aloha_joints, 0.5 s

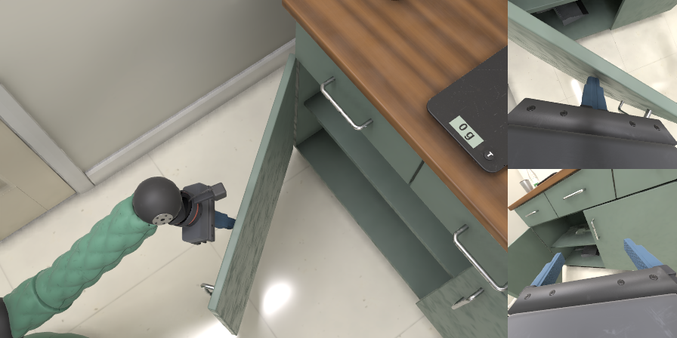R joints -17 29 21 113 90 -36 132, 648 -509 619, 91 39 -13, 38 -92 -12, 110. L joints 6 -5 -11 119 8 -94 159, 684 56 574, 47 -30 -83, -55 -83 -1, 0. Torso joints 475. Camera 583 -272 1706, 18 33 -93, 81 -58 -5
[0.100, -0.090, -0.189, 2.070, 0.146, -1.633, 2.778, 0.00, -0.293, 0.504, 0.368, 1.967, 1.565, -0.627, 2.302, 1.00, 0.475]

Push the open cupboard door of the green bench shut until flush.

[0.256, -0.115, -0.312, 1.847, 0.087, -1.503, 2.921, 0.00, -0.294, 0.504, 0.369, 1.969, 1.565, -0.627, 2.302, 1.00, 0.475]
